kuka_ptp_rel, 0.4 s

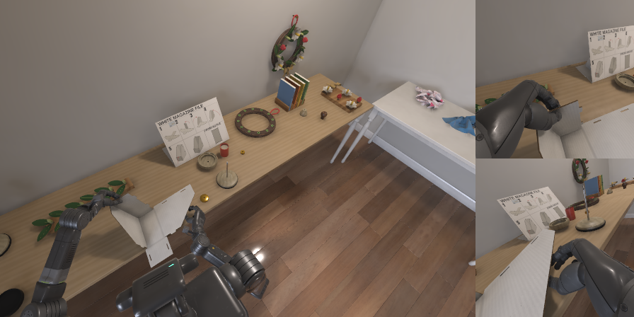R joints -6 12 -21 122 -46 -58 115, 469 -201 841, 82 26 -51, 39 -90 18, 18, tips 15 30 124, 24 63 125, 6 64 125, -10 40 66, -22 39 59. L joints 73 29 -55 85 66 -63 54, 610 42 1021, -5 -58 -81, -100 8 0, 0, tips 15 -41 124, 22 -53 125, 7 -54 125, -10 -42 57, -22 -41 51. Torso joints 272. Base. Camera -79 -68 1961, 48 -40 -78, -59 -80 4

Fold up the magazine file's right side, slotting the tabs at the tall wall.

R: PTP_REL {A1 1.14, A2 0.81, A3 1.37, A4 0.97, A5 6.05, A6 -0.35, A7 -1.33}
R: GRIP(17.6)
L: PTP_REL {A1 4.20, A2 -5.23, A3 -4.31, A4 -0.91, A5 -5.98, A6 -5.51, A7 3.37}
